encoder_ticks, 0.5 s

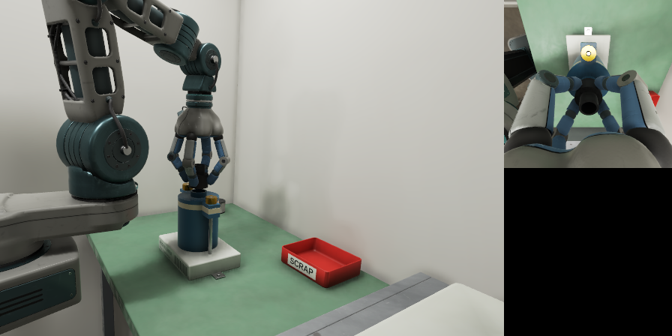R joints 20 -26 -17 132 0 65 66, 448 -35 201, 0 0 -100, 49 -87 0, 37, tips 0 -27 155, 28 0 156, 0 29 157, -28 0 156. Torso joints 580. Base. Camera -60 -621 375, 75 63 -19, 65 -76 5
2279,1752,1859,3551,2051,2782,2798,37,0,-27,155,28,0,156,0,29,157,-28,0,156,580,0,0,2048

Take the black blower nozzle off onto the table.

2104,1793,1875,3507,2055,2809,3152,22,0,9,131,-26,0,109,0,-25,110,25,0,110,580,0,0,2048
